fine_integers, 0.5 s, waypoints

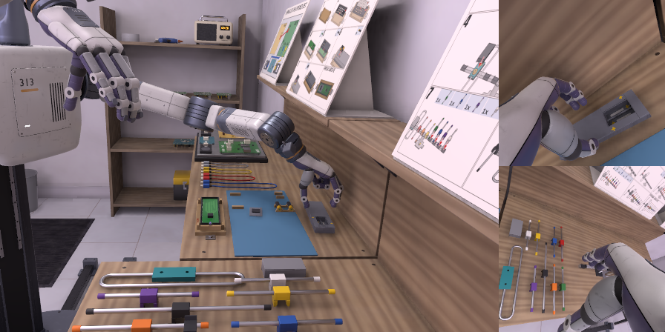R 542 -265 1114, 0 0 -100, 100 0 0, 96, tips 15 -12 123, 21 106 124, 4 106 125, -13 107 122, -28 104 102. L 774 252 829, 9 4 -99, -90 -41 -10, 54, tips 15 -13 125, 24 -82 125, 6 -83 125, -10 -40 65, -21 -39 59. Base. Camera 961 -731 1210, -35 89 -28, 92 38 5
54246,-26534,111449,-22211,-22215,4,9600,1493,-1203,12306,2112,10564,12424,394,10632,12533,-1255,10668,12163,-2813,10436,10223,77393,25224,82903,-25700,16497,-839,5370,1491,-1340,12458,2365,-8151,12523,617,-8267,12548,-960,-4045,6545,-2149,-3923,5934,0,0,0

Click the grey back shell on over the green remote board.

54230,-26546,111454,-22211,-22217,7,9600,1493,-1201,12307,2113,10563,12425,394,10631,12533,-1255,10666,12163,-2813,10435,10223,77385,25004,81805,-25891,16686,-492,5762,1485,-987,12461,2361,-8368,12522,620,-8317,12544,-965,-3981,6613,-2095,-3834,5836,-2,0,-2
